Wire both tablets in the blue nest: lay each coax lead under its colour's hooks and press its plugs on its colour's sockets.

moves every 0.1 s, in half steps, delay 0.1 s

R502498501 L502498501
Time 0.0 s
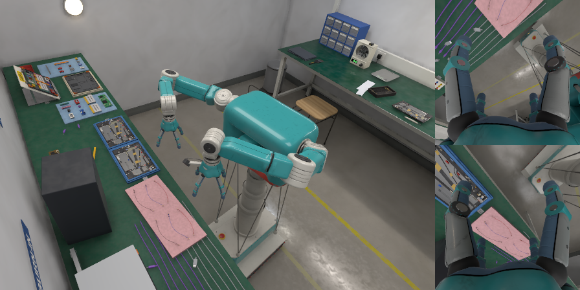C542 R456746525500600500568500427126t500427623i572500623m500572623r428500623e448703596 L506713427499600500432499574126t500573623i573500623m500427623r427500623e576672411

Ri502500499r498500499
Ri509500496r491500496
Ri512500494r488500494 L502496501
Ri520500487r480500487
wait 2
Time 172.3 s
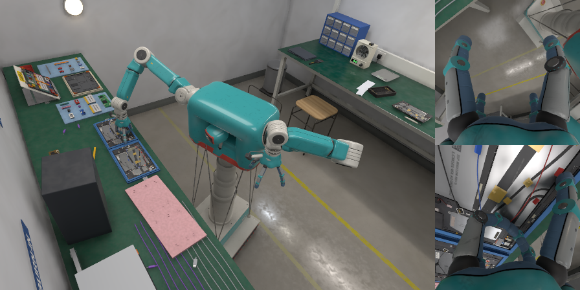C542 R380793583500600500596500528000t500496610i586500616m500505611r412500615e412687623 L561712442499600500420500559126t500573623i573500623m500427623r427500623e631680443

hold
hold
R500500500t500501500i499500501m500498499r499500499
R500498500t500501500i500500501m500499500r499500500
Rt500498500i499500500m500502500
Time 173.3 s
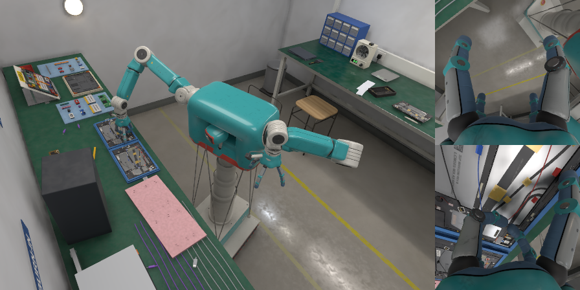C542 R380791584500600501596500528006t500491611i589500614m500510611r411500614e412686623 L561712442499600500420500559126t500573623i573500623m500427623r427500623e631680443

R451478558500456500500t500504499i505500496m500495498r496500497
R430492581500438500500t500503500i505500497m500497500r496500497
R423498588500432500500t500502499i501500499m500498499r499500499
R428498584500434500500t500502499i498500502m500497499r502500501
R445498564500448500500t500500501i501500499m500500501r499500499
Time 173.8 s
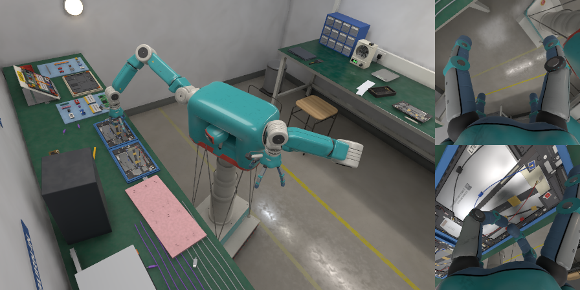C542 R366786600500600500576500566003t500492611i595500609m500508610r405500609e414684624 L561712442499600500420500559126t500573623i573500623m500427623r427500623e631680443

R463498542502464501500t500499501r498500498
R482498522502482501500r498500498
Rr497500497
Rr498500498
Rr496500496
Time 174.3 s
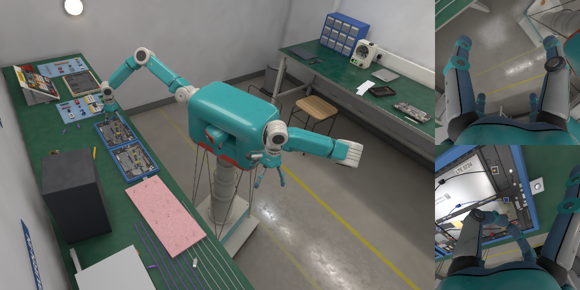C542 R357786610500600500554500584003t500492611i596500608m500508611r408500612e412688624 L561712442499600500420500559126t500573623i573500623m500427623r427500623e631680443

hold
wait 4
R504510498500494500500
R507524497500488500500
R507530497500488500500
R507526497500490500500
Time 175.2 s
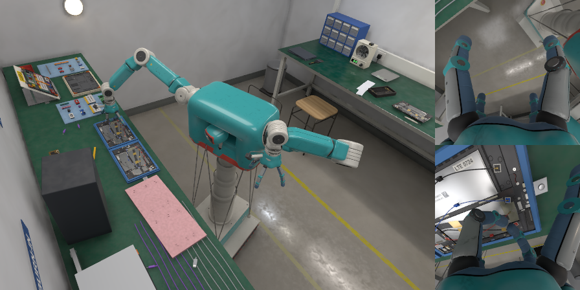C542 R358790609500600500550500587003t500492611i596500608m500508611r408500612e411690624 L561712442499600500420500559126t500573623i573500623m500427623r427500623e631680443

R506522499
R502516501
R499508502
Rr496500497
Rr497500497
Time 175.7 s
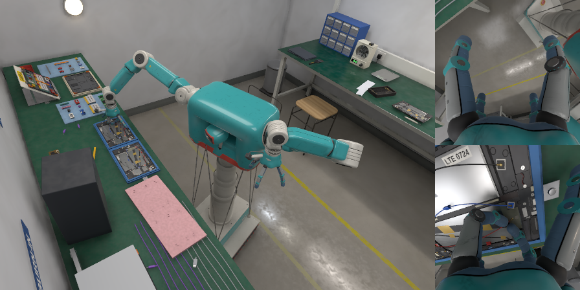C542 R358794609500600500547500588003t500492611i596500608m500508611r406500610e410692624 L561712442499600500420500559126t500573623i573500623m500427623r427500623e631680443

Rr497500497
hold
R502502501r497500497
hold
Rr497500496
hold
R501502498r497500496
Rr500500499
Rt500504500m500496500r498500498
Rt500505500r499500499
Rt500503500m500497500
Rt500502499i498500502m500496498
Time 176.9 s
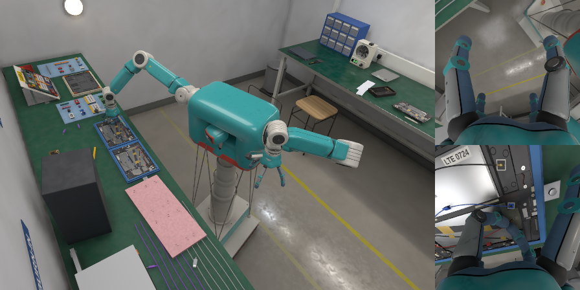C542 R358795609500600500547500588000t500495611i596500608m500505611r405500609e410692624 L561712442499600500420500559126t500573623i573500623m500427623r427500623e631680443

R502502501t500503497i496500503m500494496r503500502
Ri495500504r505500504
Ri495500504r506500505
R500496500i495500504r506500505
R499492502i495500504
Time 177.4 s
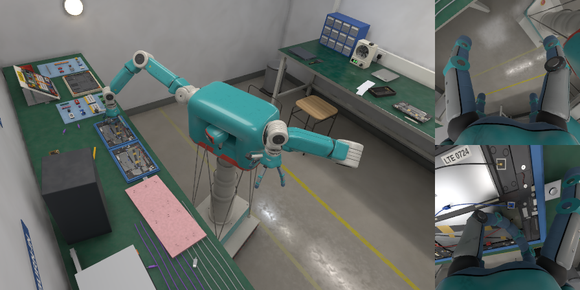C542 R359794609501600500547500588000t500495611i591500612m500505611r407500611e410692624 L561712442499600500420500559126t500573623i573500623m500427623r427500623e631680443

R499488502i494500504r505500504
R499486502i494500504r505500504
R500490500t500502498i494500503m500496497r503500502
R500494500t500502499i498500502m500497498r500500499
Ri501500500r498500498
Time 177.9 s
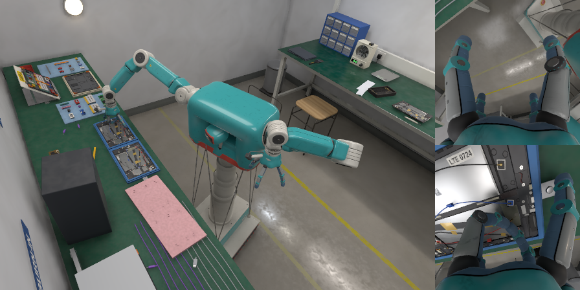C542 R358792609500600500547500588000t500495611i584500618m500505611r413500616e411690624 L561712442499600500420500559126t500573623i573500623m500427623r427500623e631680443

Ri502500499r496500497
R502498501i502500499
R505500506493510507500
R512500511485520511500
R515500513480524515500i503500498
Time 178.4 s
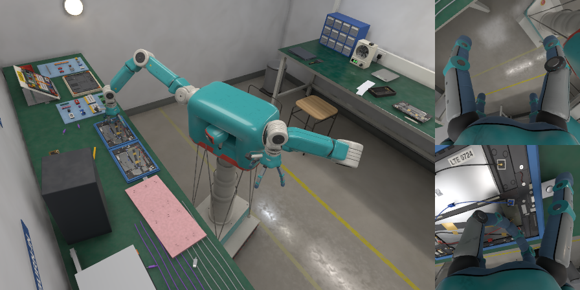C542 R359792609498600498550503587000t500495611i586500617m500505611r412500616e411689624 L561712442499600500420500559126t500573623i573500623m500427623r427500623e631680443

R517500514478524517500i504500497
R515500513481524513500
R514500512483520510500
R513502509
R511502505500504500500
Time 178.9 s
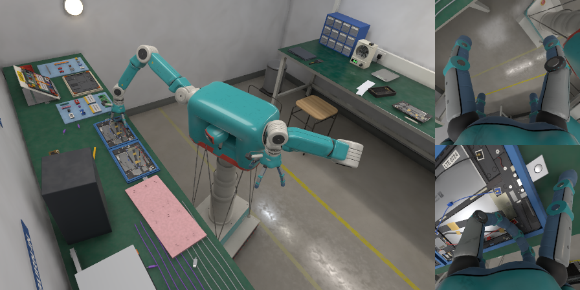C542 R362793612484597482565524572000t500495611i589500615m500505611r412500615e416684626 L561712442499600500420500559126t500573623i573500623m500427623r427500623e631680443

R507502500510502490500
R503504500516500484500
R500504500513500489500
hold
Rr499500499
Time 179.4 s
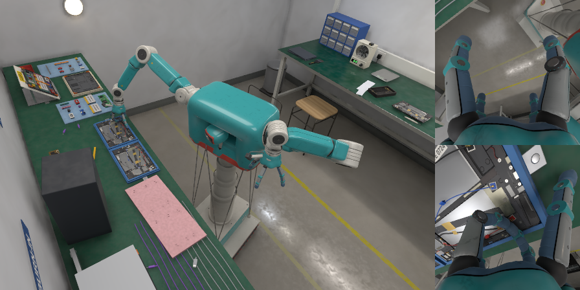C542 R364793613490599489568514572000t500495611i589500615m500505611r411500614e415684625 L561712442499600500420500559126t500573623i573500623m500427623r427500623e631680443

Rm500496497
Rm500497498
R502500501t500501500i501500500m500499500
R500498500t500499500m500501500r499500500
Rt500498500m500502500
R500496500t500499500i500500501m500501500
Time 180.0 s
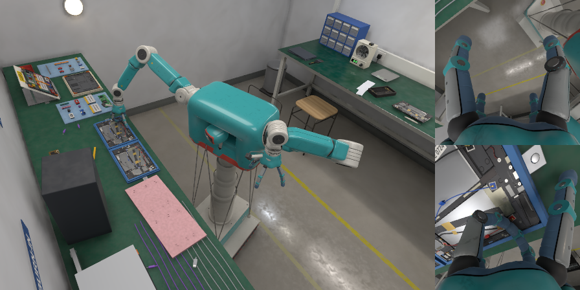C542 R364793613491599490568514572000t500495611i589500615m500505611r411500615e415684625 L561712442499600500420500559126t500573623i573500623m500427623r427500623e631680443

R497486498t500499500m500502500r501500501
R491478496t500494500i501500500m500506500r499500500
R483480493t500486500i504500497m500514500r496500497
R477488488499500502500t500479500i505500496m500521500r495500496
R474494484t500481501i506500495m500520501r496500497
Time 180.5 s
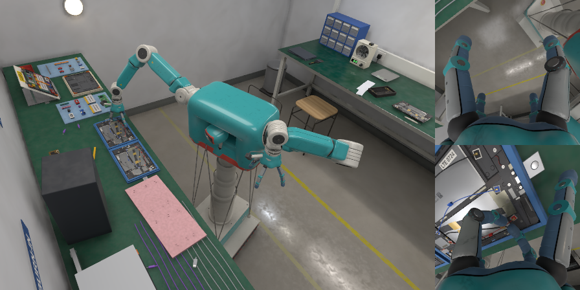C542 R362790612490599490568514572011t500488611i590500614m500511611r410500614e415683625 L561712442499600500420500559126t500573623i573500623m500427623r427500623e631680443

R476496485499500502500r496500497
R484496491
Ri502500498r498500498
hold
Rr498500498
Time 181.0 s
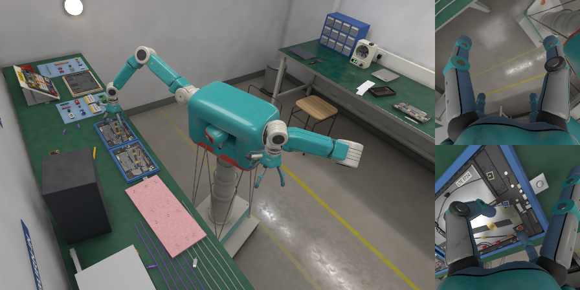C542 R357790609489599489568515572049t500468612i595500610m500531612r406500610e413685625 L561712442499600500420500559126t500573623i573500623m500427623r427500623e631680443

R502500501i502500498
R502508501r497500497
R502518501
R502522501
R503522502
R502526501m500502503
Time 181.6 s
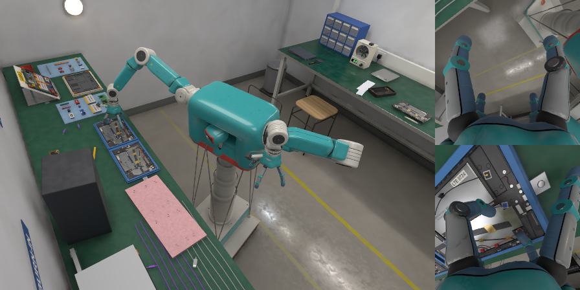C542 R357793609489599489568515572047t500469612i595500610m500529609r406500610e412688624 L561712442499600500420500559126t500573623i573500623m500427623r427500623e631680443

R502530501m500504505
Rm500506507
R498522496m500509510
Rm500511511
R498522496m500513512
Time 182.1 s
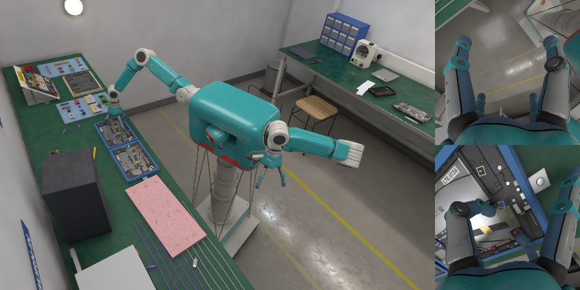C542 R358794610489599490568514572044t500468612i595500610m500526605r406500610e412688624 L561712442499600500420499559126t500573623i573500623m500427623r427500623e631680443

R498518496m500514513
R500500497m500516514
R502482497496504499500m500517514
R515474486497530498500m500517510
R527470473498558496500m500512505
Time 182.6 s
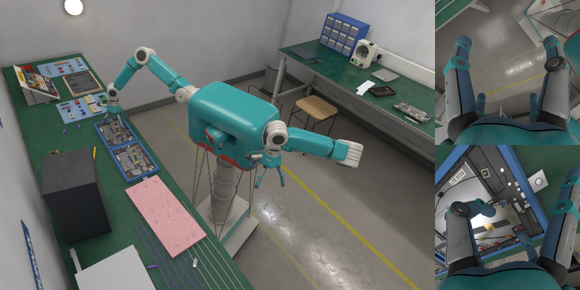C542 R358791609490599490571514569053t500468612i595500610m500535617r406500610e413686624 L561712442499600500420500559126t500573623i573500623m500427623r427500623e631680443

R529476462501574496500m500500498
R529490459502578497500m500492494
R529498459502580497500m500491494
R531498460501582498500m500494496
R532498459500582500500
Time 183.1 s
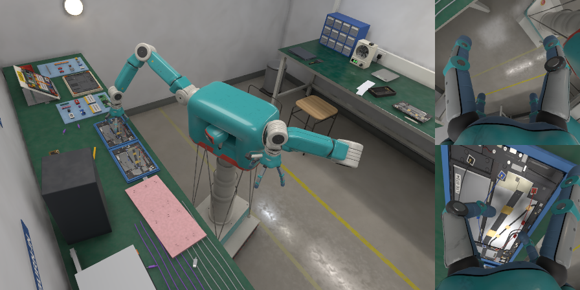C542 R367788598489599500599511500051t500469612i595500610m500533613r406500610e414679620 L561712442499600500420500559126t500573623i573500623m500427623r427500623e631680443

R532498459502582501500
R532498459502584504500e491496481
R532498459501584506500
R527504465501572506500
R521512473501556506500
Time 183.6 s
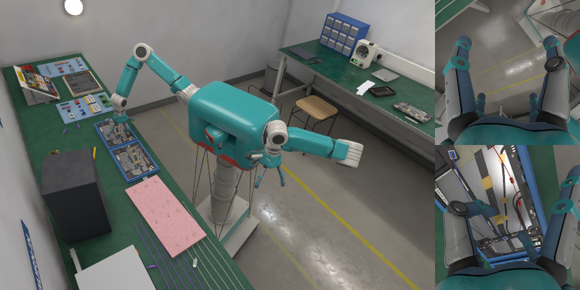C542 R375788588489599510577514438051t500468612i595500609m500532613r406500610e413678617 L561712442499600500420500559126t500573623i573500623m500427623r427500623e631679443

R513512485500536503500
hold
hold
hold
R497508500
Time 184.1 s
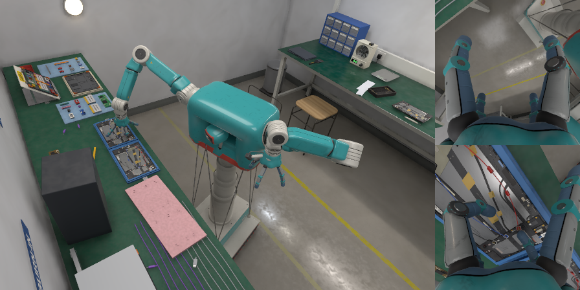C542 R377790586490599512562516423051t500468612i595500609m500532613r406500610e411683618 L561712442499600500420500559126t500573623i573500623m500427623r427500623e631679443

R496518499
R498522499
R501522498
R502526501
R500528503m500505505
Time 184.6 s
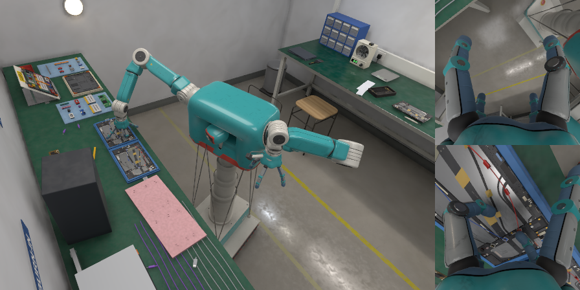C542 R377793584490599512563515423045t500468612i595500609m500527607r406500610e410688621 L561712442499600500420499559126t500573623i573500623m500427623r427500623e631679443

R498524506m500508508
Rm500511510
Rm500514512
Rm500516513
R496518509m500518513
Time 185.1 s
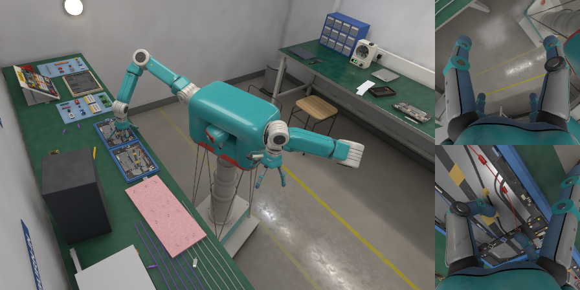C542 R377794584491599510563514424042t500468612i595500609m500524605r405500610e409690621 L562712442499600500420499559126t500573623i573500623m500427623r427500623e631679443

R498502506m500520514
R499482504m500521514
R503460502502502501500m500520511
R509440504498500499500t500499500m500520507
R514416512495500497500t500496506m500511506
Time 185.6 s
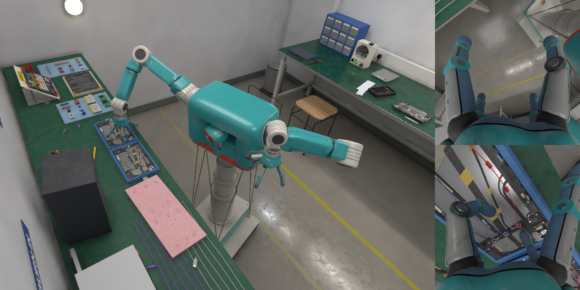C542 R377788584491599511562514423060t500468612i595500609m500542619r405500610e411683618 L561712442499600500420500559126t500573623i573500623m500427623r427500623e631680443

R517400522493500493500t500490510m500500503
R519392528490500490500m500494501
R522394531487500491500
R519416526489500492500
R513444516493498493500m500498500
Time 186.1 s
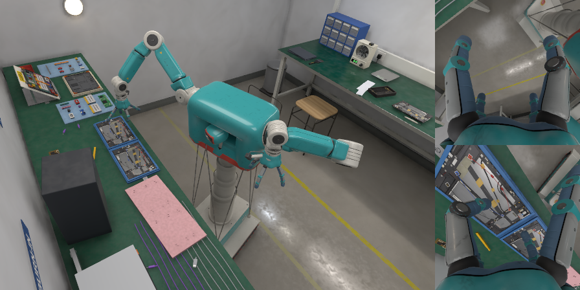C542 R382762590497600502563503422071t500459622i595500609m500543622r405500610e428660615 L561712442499600500420500559126t500573623i573500623m500427623r427500623e631679443

R504472508
hold
hold
hold
hold
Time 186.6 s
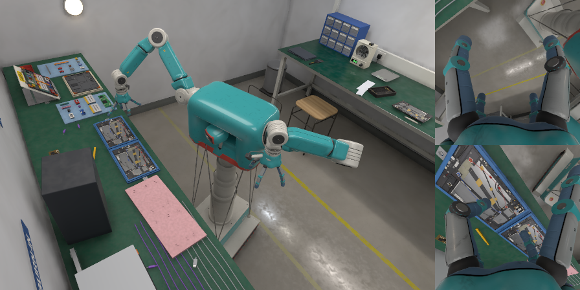C542 R383757591500600500564500423070t500458622i596500609m500542622r405500610e433657618 L561712442499600500420500559126t500573623i573500623m500427623r427500623e631679443

hold
hold
hold
hold
hold
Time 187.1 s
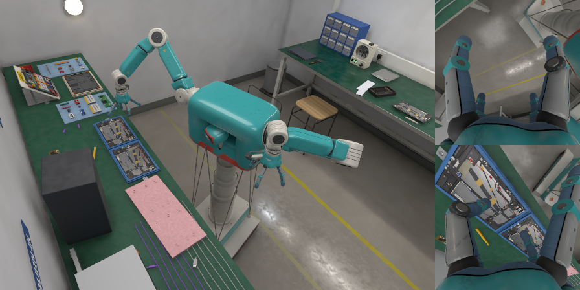C542 R383757591500600500564500423070t500458622i596500609m500542622r405500610e433658618 L561712442499600500420500559126t500573623i573500623m500427623r427500623e631679443

done
